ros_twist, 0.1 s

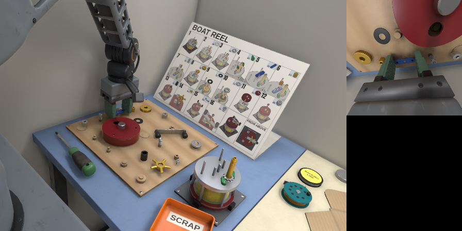R 522 251 21, 0 0 -100, -100 5 0, 47. Base. Camera 58 -277 455, 70 49 -52, 64 -75 15

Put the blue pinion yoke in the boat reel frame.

twist: {linear: {x: 0.001, y: 0.002, z: 0.036}, angular: {x: 0.00, y: 0.00, z: 0.00}}
gripper: {position: 0.043}
cmd_vel: {linear: {x: 0.000, y: 0.000}, angular: {z: 0.00}}
